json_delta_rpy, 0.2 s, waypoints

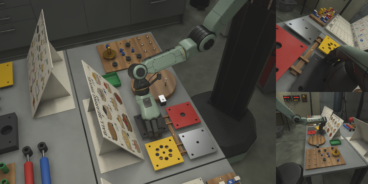R 683 -77 7, -3 2 -100, 49 87 0, 115, tips 20 -14 146, 27 130 146, 5 129 147, -16 129 144. Base. Camera 1275 382 1071, -49 -45 -75, -67 75 -2

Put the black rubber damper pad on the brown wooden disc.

{"arm": {"position": {"x": 0.1, "y": -0.1, "z": 2.9}, "rotation": {"roll": 0.0, "pitch": -0.1, "yaw": -0.1}, "grip": 0.95, "thumb": {"thumb_x": 0.0, "thumb_y": 35.1, "thumb_z": 3.5}, "index": {"index_x": -0.5, "index_y": -22.0, "index_z": 5.5}, "middle": {"middle_x": 0.0, "middle_y": -10.1, "middle_z": 1.5}, "ring": {"ring_x": 0.3, "ring_y": -6.1, "ring_z": 2.1}}, "base": {"forward": 0.1, "left": 0.0, "turn_left": 0.0}}
